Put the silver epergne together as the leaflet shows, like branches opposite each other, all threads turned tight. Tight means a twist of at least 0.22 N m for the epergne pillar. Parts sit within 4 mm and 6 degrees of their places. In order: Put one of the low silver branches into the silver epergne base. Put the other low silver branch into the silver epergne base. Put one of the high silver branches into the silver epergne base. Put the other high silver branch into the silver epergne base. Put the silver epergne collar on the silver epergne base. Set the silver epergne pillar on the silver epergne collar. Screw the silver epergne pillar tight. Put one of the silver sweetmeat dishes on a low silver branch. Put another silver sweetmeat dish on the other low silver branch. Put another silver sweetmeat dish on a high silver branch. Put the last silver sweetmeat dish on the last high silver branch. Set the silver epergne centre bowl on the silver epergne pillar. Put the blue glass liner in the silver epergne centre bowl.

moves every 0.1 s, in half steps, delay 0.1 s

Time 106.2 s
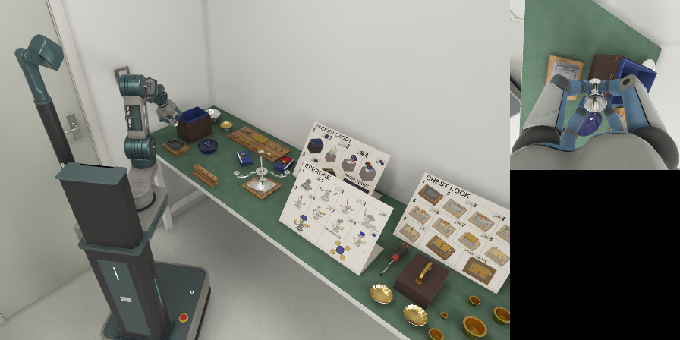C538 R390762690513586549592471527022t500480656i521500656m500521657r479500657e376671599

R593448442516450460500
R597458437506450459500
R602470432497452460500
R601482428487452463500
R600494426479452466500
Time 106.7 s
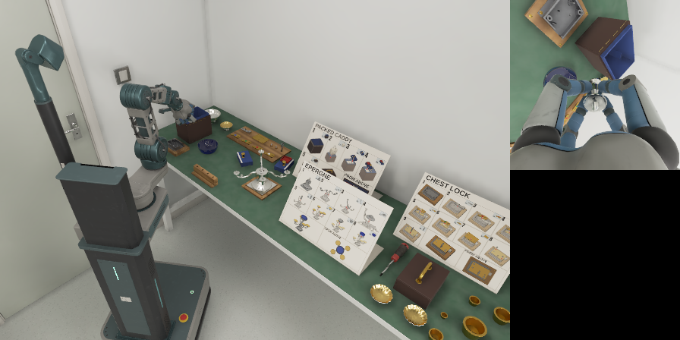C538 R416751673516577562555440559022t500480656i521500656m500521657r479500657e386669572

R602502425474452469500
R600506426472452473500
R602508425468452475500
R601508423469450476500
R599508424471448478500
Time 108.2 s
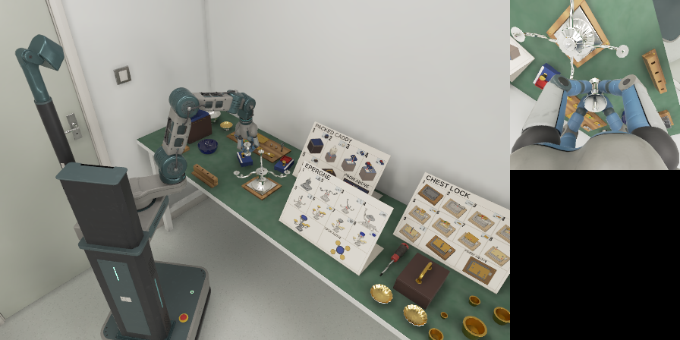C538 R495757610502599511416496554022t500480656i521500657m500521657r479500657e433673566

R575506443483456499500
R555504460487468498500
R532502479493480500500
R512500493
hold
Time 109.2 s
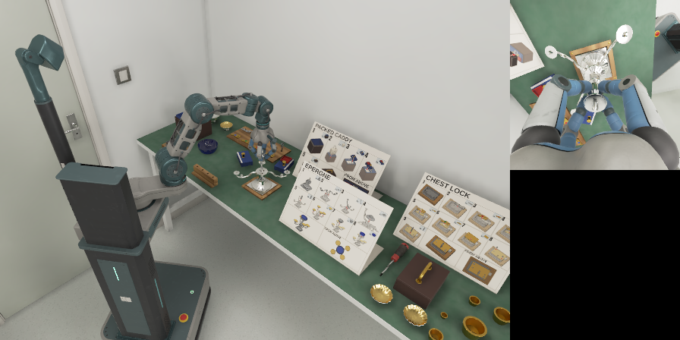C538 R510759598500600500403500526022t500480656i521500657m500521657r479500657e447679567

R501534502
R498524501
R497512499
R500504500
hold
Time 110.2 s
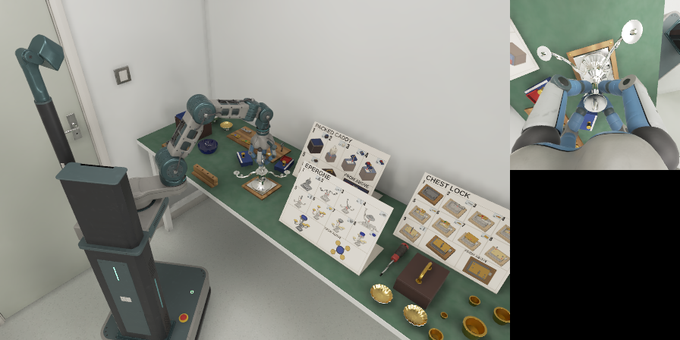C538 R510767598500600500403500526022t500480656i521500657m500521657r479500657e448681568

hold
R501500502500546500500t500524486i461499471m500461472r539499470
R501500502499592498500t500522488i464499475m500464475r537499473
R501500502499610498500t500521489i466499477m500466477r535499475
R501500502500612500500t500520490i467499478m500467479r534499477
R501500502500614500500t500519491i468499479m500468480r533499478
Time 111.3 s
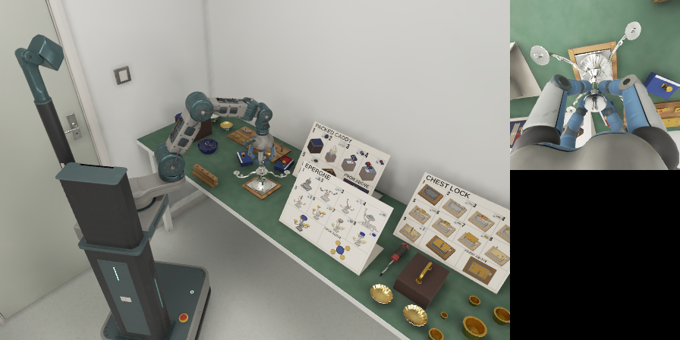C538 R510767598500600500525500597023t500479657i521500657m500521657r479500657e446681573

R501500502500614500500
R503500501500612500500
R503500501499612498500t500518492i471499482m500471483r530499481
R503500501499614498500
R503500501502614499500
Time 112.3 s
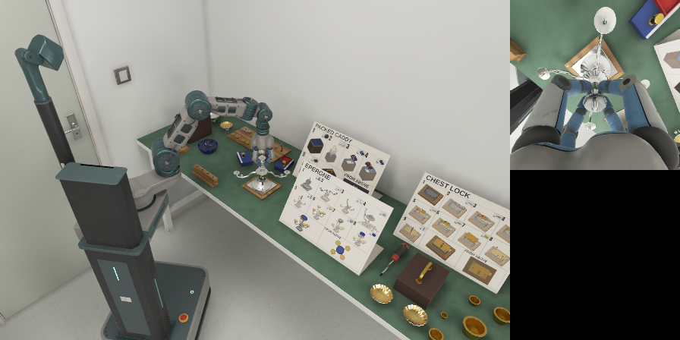C538 R510767598500600500573500431023t500479657i521500657m500521657r479500657e444682579

R502500499501612497500i471499482r531499480e497500502
R502500499501614497500i471499482r531499480
R502500499500614500500
R503500501500614500500i471499482r531499480
R500500500499612498500i471499482r531499480
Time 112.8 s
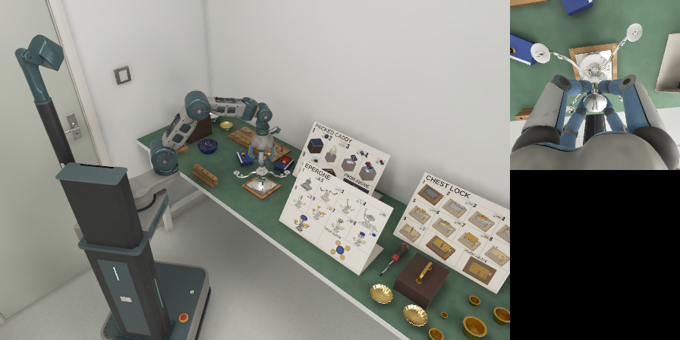C538 R510767598500600500478500402023t500479657i521500657m500521657r479500657e443683581

R500500500499604498500t500517491i471499482r531499480
R500500500500566500500i471499482r531499480
R502500499500524500500i471499482r531499480
Ri471499482r531499480
Ri471499482r531499480
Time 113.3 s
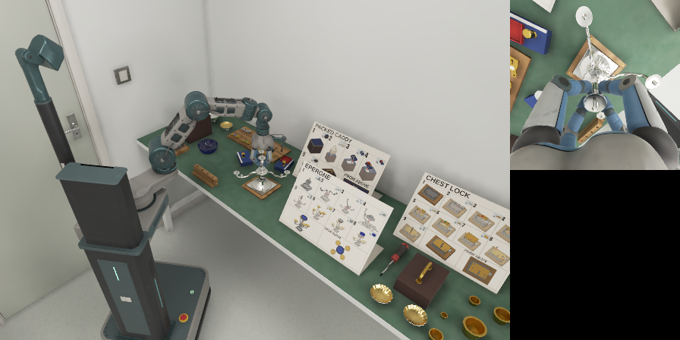C538 R510767598500600500420500440023t500479657i521500657m500521657r479500657e442684582

Rt500513494i477499487m500477488r524499486
Rt500504498i492500496m500492496r509500496
Rt500499500i501500500m500501500r499500500
Rt500497500i503500500m500503500r497500500
Rt500496500i504500500m500504500r496500500
hold
Ri502500500
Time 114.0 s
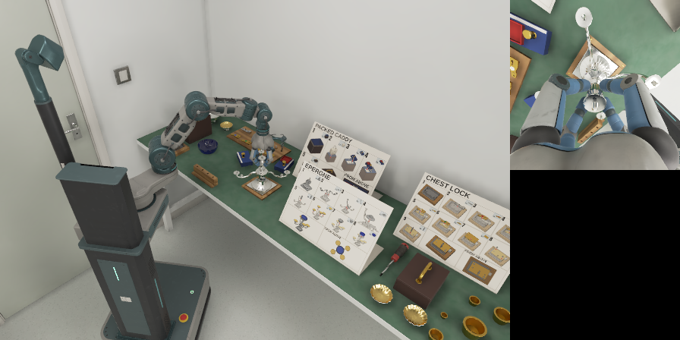C538 R511767598500600500420500440031t500475657i525500657m500525657r475500657e442684582

R498500501t500499500
R498500501500498500500t500499500i501500500r499500500
R498500501500486500500t500499500
R500502500500466500500m500501500
R500502500500434500500t500499500i501500500r499500500
R500500500500408500500
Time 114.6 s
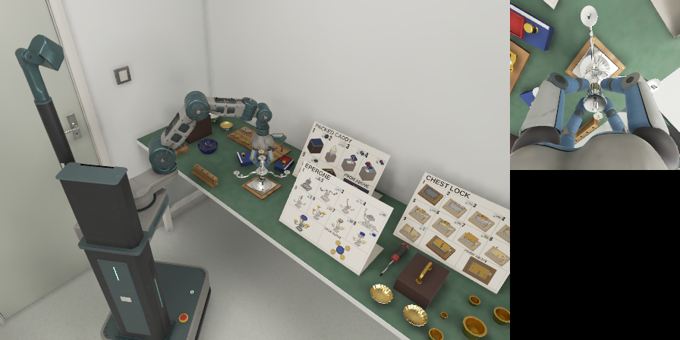C538 R511767598500600500428500431034t500473657i526500657m500527657r473500657e442684582

R500500500500396500500
R500500500500394500500
R500500500498392501500
R500500500498392501500
R500500500501394502500
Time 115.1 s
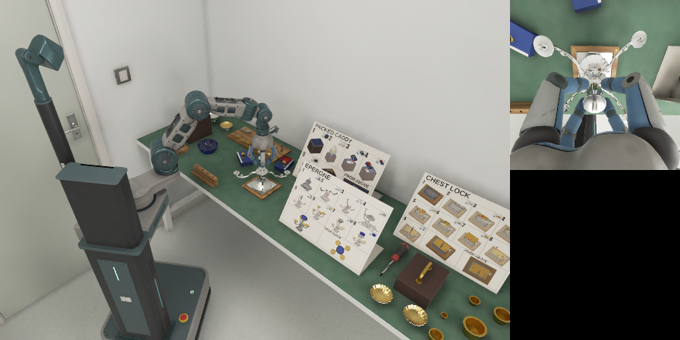C538 R511767598500600499512499401036t500473657i527500657m500527657r473500657e443683580

R500498500501394502500
R500498500500392500500
R500500500500392500500
R500502500500394500500
R500500500500394500500
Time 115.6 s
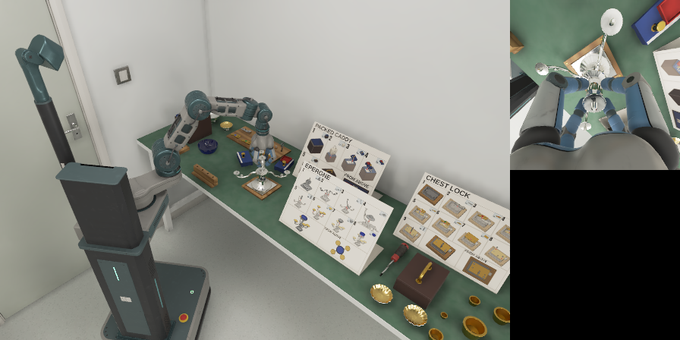C538 R511767598500600500590500456036t500473657i527500657m500527657r473500657e444682578

R498500501501392502500
R498500501499392503500
R502500499498394501500
R500498500500394500500
R500498500500394500500
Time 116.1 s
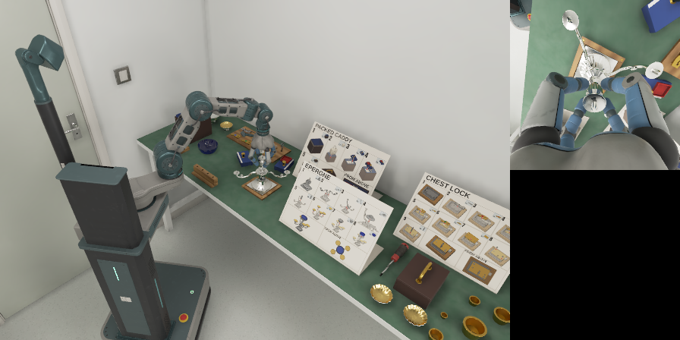C538 R511767598500600499586500551036t500473657i527500657m500527657r472500657e446681576

R500500500500392500500
R500502500500392500500
R500500500500394500500
R500500500500394500500
R500500500500394500500
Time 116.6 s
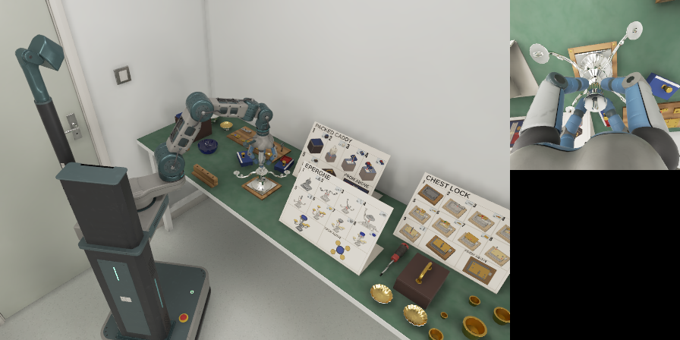C538 R511767598500600500504500600036t500473657i527500657m500527657r473500657e447681573

R500500500500394500500e508500481
R500498500500392500500
R499500498500392500500
R498500501500394500500
R498500501500394500500
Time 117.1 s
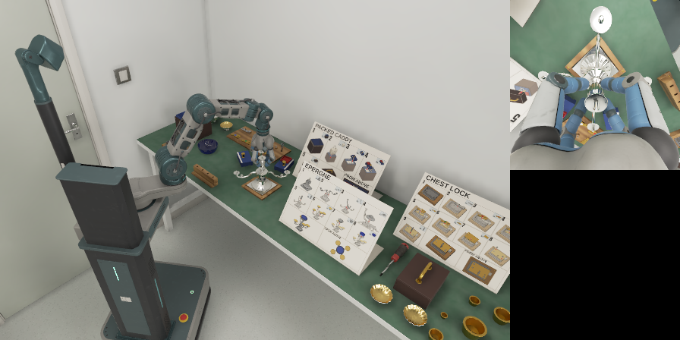C538 R511767598500600500418500558036t500473657i527500657m500527657r473500657e448681569

R500500500500400500500
R500500500500436500500
hold
hold
hold
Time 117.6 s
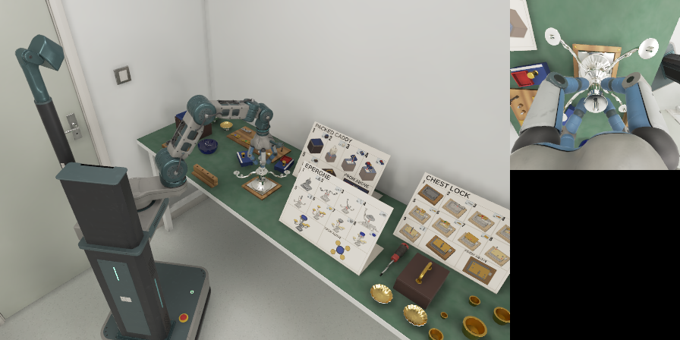C538 R511767598500600500400500494036t500473657i527500657m500527657r473500657e449681567

Rt500504500i496500500m500496500r505500500
hold
Rt500504500m500496500
Rt500504500i496500500m500496500r505500500
Rt500504500i501500500m500501500r505500500
Rt500499500i499500500m500499500r501500500
Rt500506496i488500494m500487494r512500494
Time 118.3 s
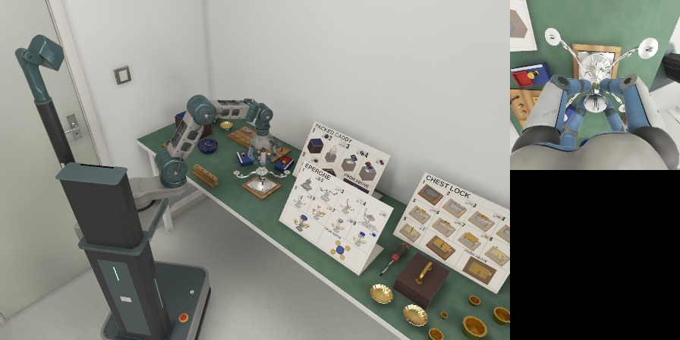C538 R511767598500600500400500494028t500478658i525500658m500525658r478500658e449681567

Rt500512493i478500489m500477488r521500488
R499500498500524500500t500513493i478500488m500477488r521500488
R499498498500566500500t500512495i479500489
R499498498500598500500m500479489
R500498500500610500500t500514494i476500488m500476487r523500487
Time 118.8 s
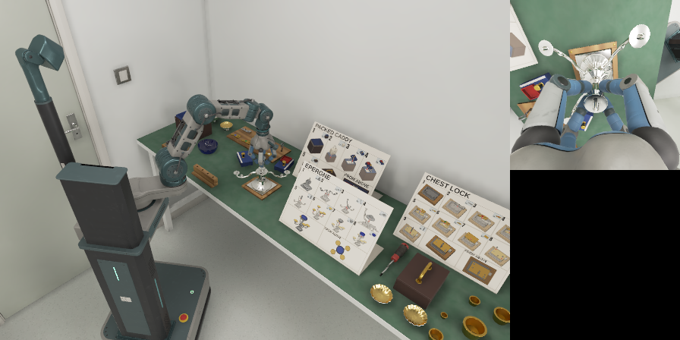C538 R511767598500600500403500526024t500479656i523500656m500522657r479500657e449681568

R500498500500610500500t500515492i473500485m500473485r526500485
R500498500500610500500t500517491i471500483m500470483r528500483
R498498501500610500500
R498498501500610500500
R498498501500610500500
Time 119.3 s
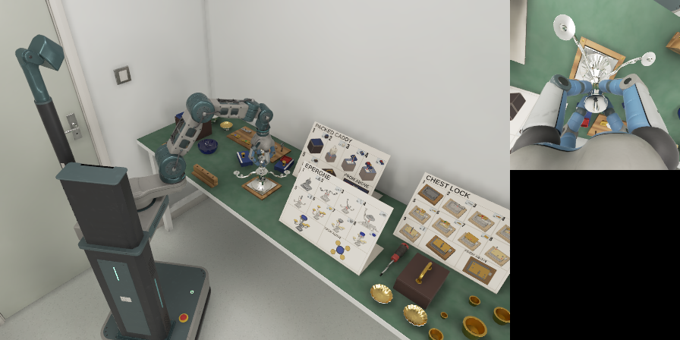C538 R511768598500600500471500596024t500480656i522500656m500522657r480500657e447681571

R499498503500610500500
R499498503500610500500
R501498502500610500500
R501498502500608500500
R502498503500608500500
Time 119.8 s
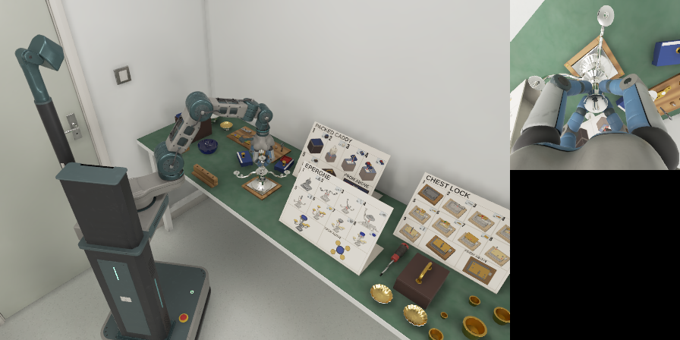C538 R510768598500600500567500574024t500480656i522500656m500522657r480500657e446681574

R502498503499610498500
R502498503499610498500
R502498503500610500500
R504498502502610499500
R504496502499610498500
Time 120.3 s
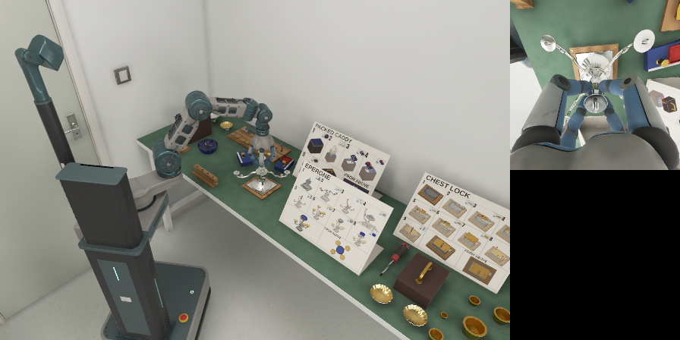C538 R510768598499600500598501482024t500480656i522500656m500522657r480500657e445682577

R504496502499610498500
R504498502501610497500
R503496501501610497500
R504496500500610500500
R504496500500610500500
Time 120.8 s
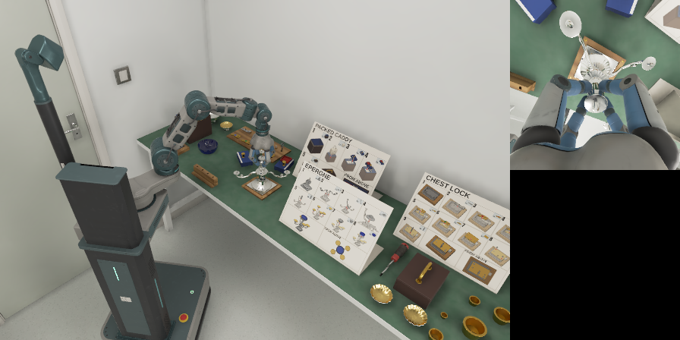C538 R510768598500600500537500407024t500480656i522500656m500522657r480500657e443683580

R504496500501610497500m501470482r529501482
R503496498499610498500
R503496498499610498500
R502496499499610498500
R502496499501586497500
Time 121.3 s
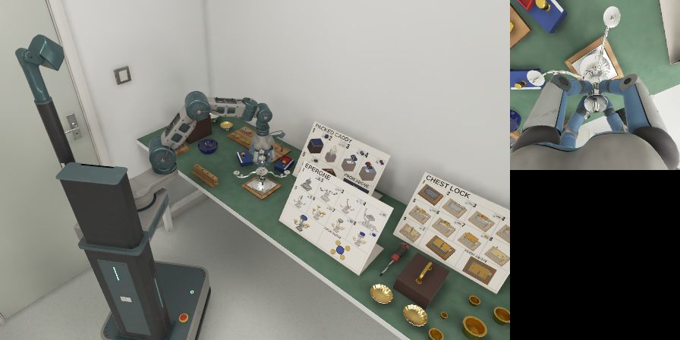C538 R510768599500600499440499420024t500480656i522500656m500522657r480500657e442685582

R502496499500542500500i471501483m501470482
R501496497500512500500i471501483m501470482r529501482
Ri471501483m501470482r529501482
Ri471501483m501470482r529501482
Rt500508496i484500492m501484492r515500492
Rt500501500i499500500m500501500r499500500
Rt500498500i502500500m500502500r498500500
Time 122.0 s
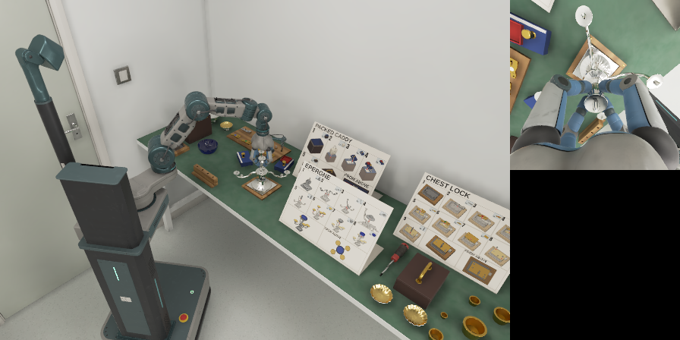C538 R510768599500600500419500441024t500479656i523500657m500523657r479500657e442685583

Rt500497500i503500500m500503500r497500500
hold
R500500500i501500500
hold
Rr501500499
R500500500500490500500
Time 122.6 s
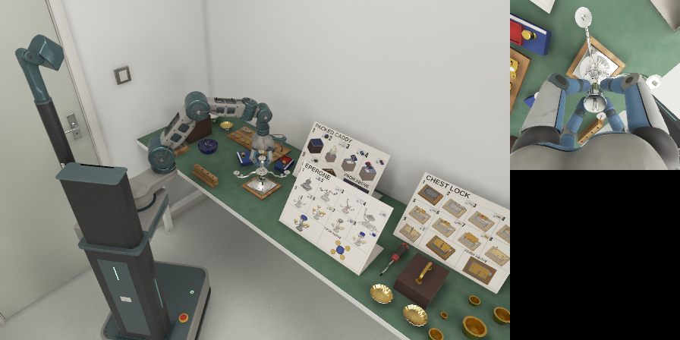C538 R511767598500600500419500441031t500476656i525500657m500526657r475500657e442685583

R500502500500476500500
R500502500500450500500
R500500500500420500500e505490490
R500500500500400500500
R499500498501394502500
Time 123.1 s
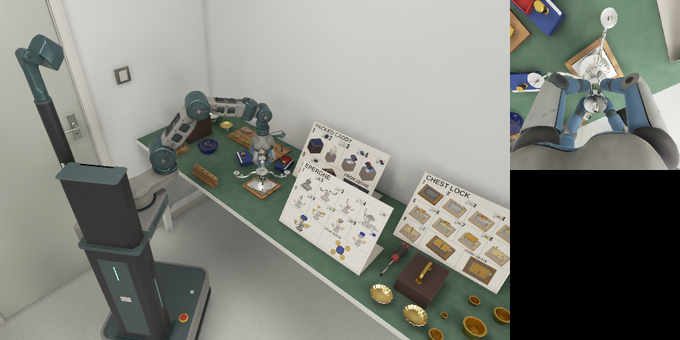C538 R511768598500600499454500411031t500476656i525500657m500526657r475500657e443684582

R500500500501394502500
R500500500500394500500r501500500
R500500500500394500500
R500498500500392500500
R500498500500392500500
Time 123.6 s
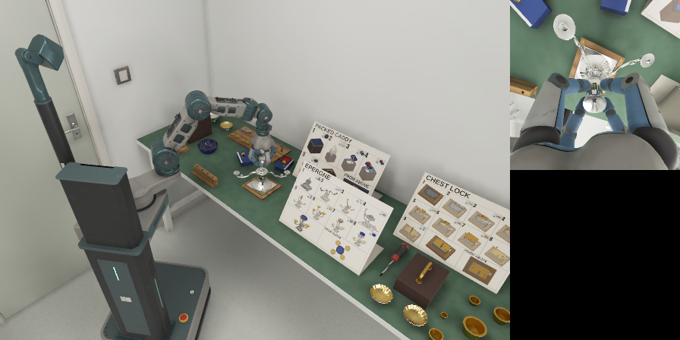C538 R511768598500600500549500413031t500476656i525500657m500526657r475500657e444683580

R500500500500394500500
R500500500500394500500
R500500500501394502500
R500500500499394503500
R500500500498392501500
